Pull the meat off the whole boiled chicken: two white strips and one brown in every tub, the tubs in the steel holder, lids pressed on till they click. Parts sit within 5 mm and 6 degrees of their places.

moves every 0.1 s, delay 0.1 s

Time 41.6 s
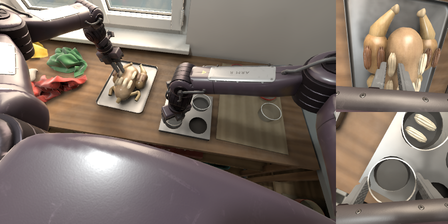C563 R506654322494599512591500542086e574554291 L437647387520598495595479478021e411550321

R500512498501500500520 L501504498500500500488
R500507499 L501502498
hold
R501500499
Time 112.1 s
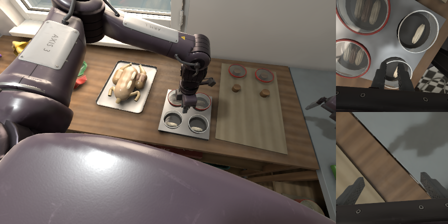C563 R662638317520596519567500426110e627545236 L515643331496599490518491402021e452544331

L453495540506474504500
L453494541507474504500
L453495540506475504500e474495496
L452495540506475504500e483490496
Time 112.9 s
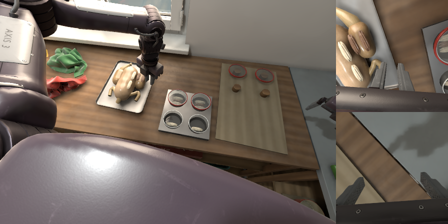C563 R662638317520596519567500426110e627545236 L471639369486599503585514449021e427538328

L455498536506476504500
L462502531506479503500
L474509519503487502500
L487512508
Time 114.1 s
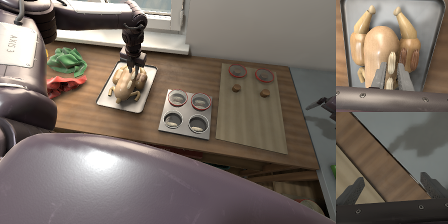C563 R662638316520596519567500426110e627545236 L454644383480598505595521478021e426543328

L496511500
L497508499
L498505499500499500488
hold
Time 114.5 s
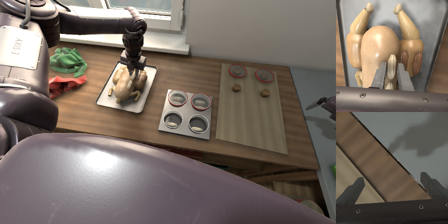C563 R662638316520596519567500426110e627545236 L453648383480598505595521478021e426545328

L499501499
hold
hold
hold
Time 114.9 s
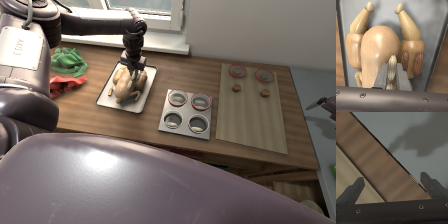C563 R662638316520596519567500426110e627545236 L453649383479598505595521479015e427546328

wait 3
L499497499
L499493499
L500483499
L501476497500501500500e500487499
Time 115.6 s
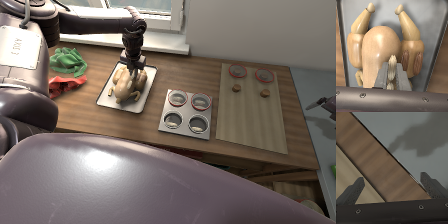C563 R662638316520596519567500426110e627545236 L453647383480598505596521479014e426545328

L506475490500507500500e498483498
L513478482500513500500e495486497
L521488473499519500500
L527498466499524500500
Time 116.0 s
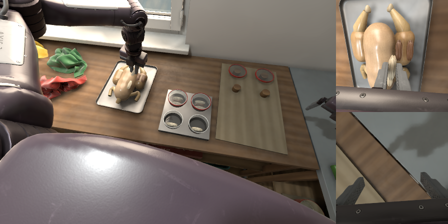C563 R662638316520596519567500426110e627545236 L458637378481598508592521466014e423539326

L530504464499526500500
L531504464499527499500
L531505463499527499500e507497502
L530505463499527499500e510496503
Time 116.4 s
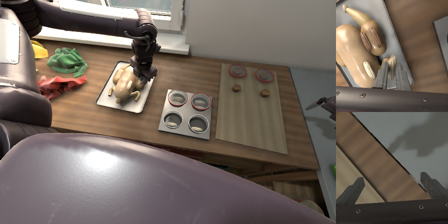C563 R662638317520596519567500426110e627545236 L473639360486598514568520429014e422537326

L530505463499527499500e513498504
L531506463499527499500
L530506463500527500500
L530506463500526500500
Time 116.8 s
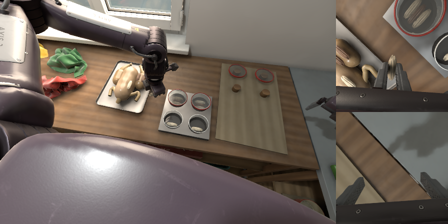C562 R662638317520596519567500426110e627545236 L487641345493598518533519408014e428536328

L531505463499526499500
L530506463499527499500e526501505
L528507466499527499500e527501504
L524508471499525499500
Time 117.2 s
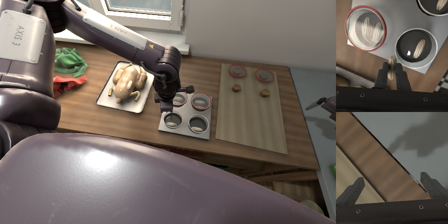C562 R662638317520596519567500426110e627545236 L499644331500598518498518402014e436537330

L516511481499515500500
L508512491
L502508497
hold
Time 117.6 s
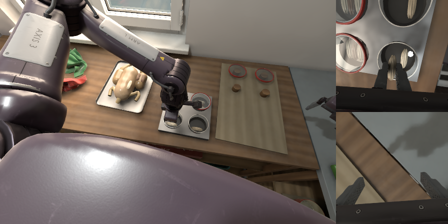C562 R662638317520596519567500426110e627545236 L505649324503599517480517403014e444540331

L499500499
hold
hold
hold
L499505501
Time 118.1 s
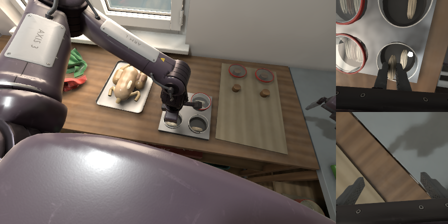C562 R662638317520596519567500426110e627545236 L506649324503598517481517403014e444540331

L498511503
L499518504
L499522505
L499522503
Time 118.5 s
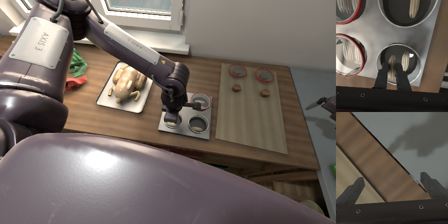C562 R662638317520596519567500426110e627545236 L506654325503599517481517403014e445543331

L499517502e506510501
L500511501501500499500e506505501
L499506500501500499510
L499503499500500500504
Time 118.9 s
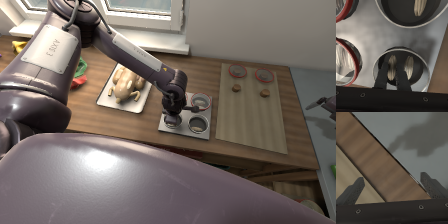C562 R662638317520596519567500426110e627545236 L506662326503598517481518403014e447548332

hold
L499500500
hold
hold
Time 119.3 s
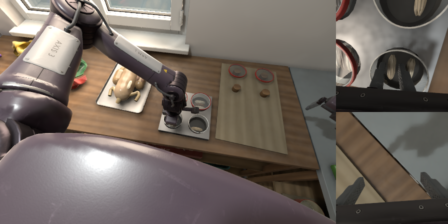C562 R662638317520596519567500426110e627545236 L506663326503598517481517403024e447548332

hold
hold
L499498499
L499491498
L499482499
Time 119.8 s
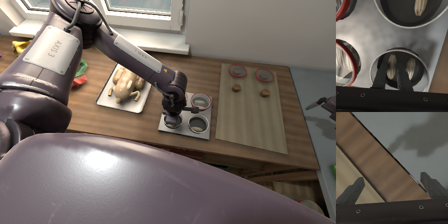C562 R662638317520596519567500426110e627545236 L506662326503598517481517403018e447548332

L498468499
L495459500500499500500
L489465510499491499500e482480497
L481479521499482499500e479487496
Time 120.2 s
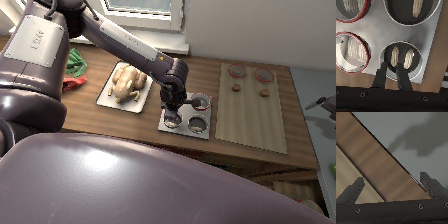C562 R662638317520596519567500426110e627545236 L505648327503598517483518403018e443541331

L474489530498476499500e475496496
L471493534498474499500e474501496
L471494536498473498500e477500495
L470495535498473499500e480501495
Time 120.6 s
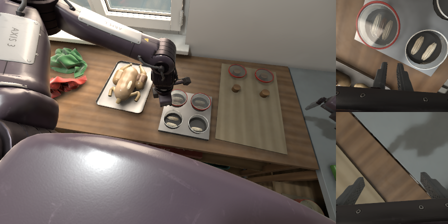C563 R662639317520596519567500426110e627545236 L492643342499599514524514404018e429538328

L470494535498473499500e483502495
L471495535498473498500e487502496
L471495535498473499500
L471495535499473499500
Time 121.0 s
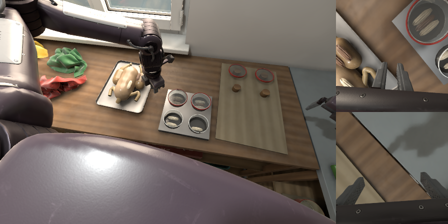C562 R662638317520596519567500426110e627545236 L480641358496599510561510422018e422538326

L471495535499472499500
L471494535498473499500
L471494535498473498500
L472497533498474498500
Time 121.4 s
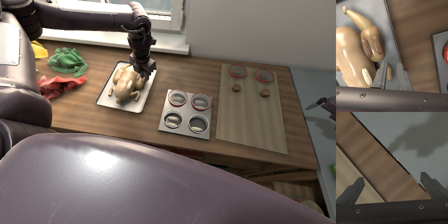C563 R662638316520596519567500426110e627545236 L469639372494600505586507449018e420539325

L476505528499477499500e512505505
L482512521499482500500e514508506
L489516512500491500500
L495517504
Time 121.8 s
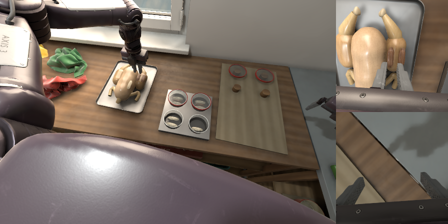C563 R662638316520596519567500426110e627545236 L460643383495600501597505478018e423543327

L498510500501500500500
L499503499
hold
hold
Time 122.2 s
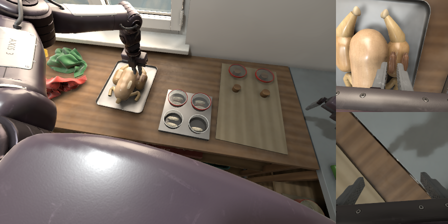C563 R662638316520596519567500426110e627545236 L459646384495600502597505478018e424545327

L499504498
L499509498
L499512498
L499511498
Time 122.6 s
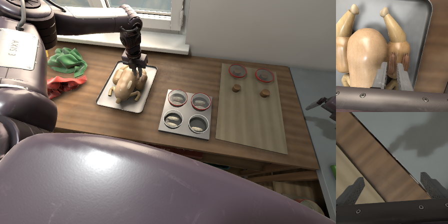C563 R662638316520596519567500426110e627545236 L459649384495600501597505478018e424546327

L499508498
L499504499500500500491
L499502500
L499503500
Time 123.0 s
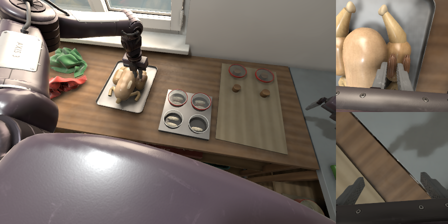C562 R662638317520596519567500426110e627545236 L459652384495600501597505478018e425548328

hold
hold
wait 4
L499500500
L499495500
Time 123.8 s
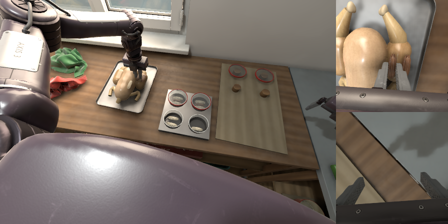C562 R662638317520596519567500426110e627545237 L459652384494600501597506478014e425548328

L499484499
L500473498
L503468493500504500500e497483498
L507468487500508500500e496481497
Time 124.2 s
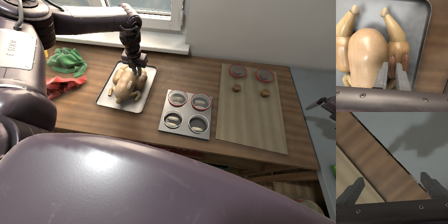C563 R662638316520596519567500426110e627545236 L459644383495600502597505477014e422543326

L516481476499516500500
L523496467499524500500
L526504462499527500500
L528504461499527499500
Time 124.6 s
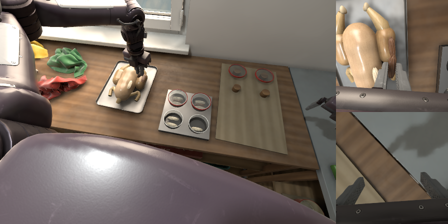C563 R662638316520596519567500426110e627545236 L467638372495600502587505451014e419539325

L529504461498528499500
L528504461498528499500e512496504
L528504460499528499500
L527504461499527499500
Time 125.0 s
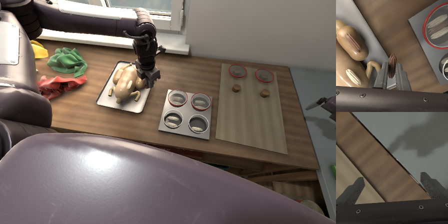C563 R662638316520596519567500426110e627545236 L479640357497600502563503423014e421538326

L527505460499527499500
L528505461499528499500
L528504461499528499500e526497506
L527504461499527500500e529497506
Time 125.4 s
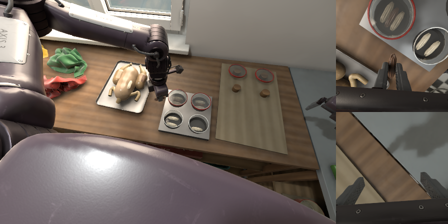C562 R662638317520596519567500426110e627545236 L493642338499600501520502402014e430537329

L525505464499527500500
L522507469499525499500
L514510479499515499500
L506512488500505499500
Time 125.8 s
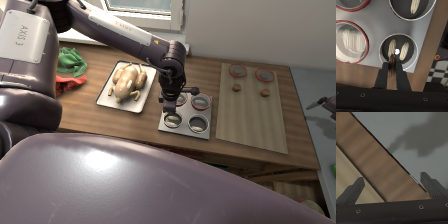C562 R662638317520596519567500426110e627545236 L504644324500600500482500402014e440538331

L501509495500501500500
hold
hold
L499499499
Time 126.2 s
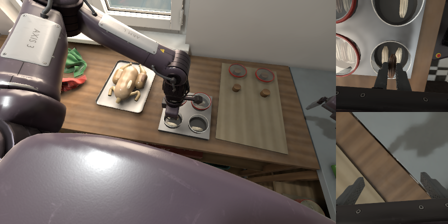C562 R662638317520596519567500426110e627545236 L505647322500600500480500402014e442540331

L499500499
L499507500
L498516501
L498522501
L499523500e508513501
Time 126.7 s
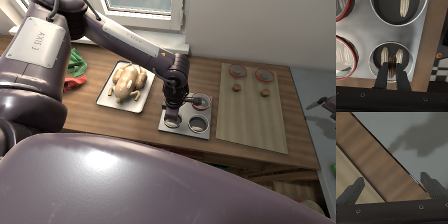C562 R662638317520596519567500426110e627545236 L505652323499600500480500402014e443542331

Re499497506 L499517500e507509500
L500510499500500499510e504507501
Re499499505 L499505499500500499504e502503500
L498503499
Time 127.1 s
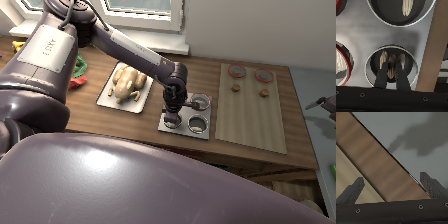C562 R662639317520596519567500426110e627545237 L505661322500600500480500402014e445548331

hold
hold
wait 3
L499499500
L499496501
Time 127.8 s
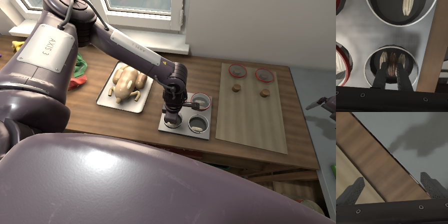C562 R662638317520596519567500426110e627545236 L505660322500600500480500402018e445547331

L500494504
L500496507
L501501508
L500506506
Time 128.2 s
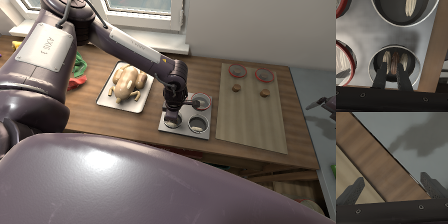C562 R662638317520596519567500426110e627545236 L505658324500600500480500402018e445546331

L499509502
L499507499
L499501499
L499494499
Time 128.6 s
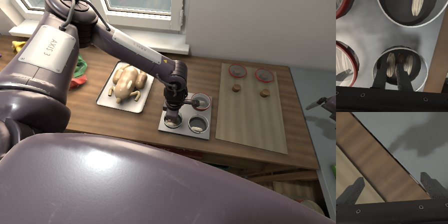C562 R662638317520596519567500426110e627545236 L505661326500600500480500402018e445547332

L499485499
L498470501
L495461501500498500503e489476498
L488467507501491501500
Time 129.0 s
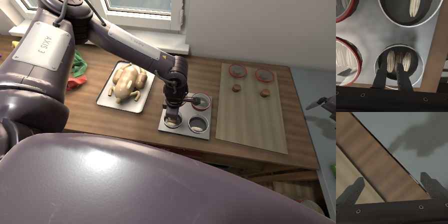C563 R662638317520596519567500426110e627545236 L505654326500600500480500402018e443544331

L479480515502483502500
L472490521503477502500
L469493524503475502500
L467495524503474502500
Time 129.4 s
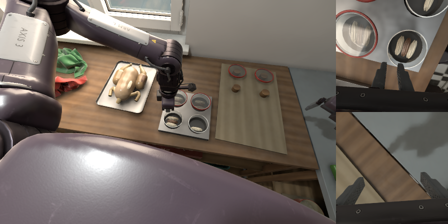C562 R662639317520596519567500426110e627545237 L496644334497600503508504400021e432538329

L467495524504474502500e482499495
L467495523504474502500e482496494
L467494524504473502500
L467495524503473502500
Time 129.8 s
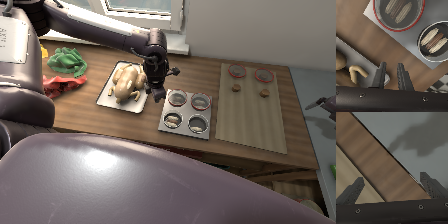C562 R662638317520596519567500426110e627545236 L484642343493600506542509409021e425537327

L468494524503474502500
L467495523503474503500
L467495523504474503500
L467495523504474502500e494499497
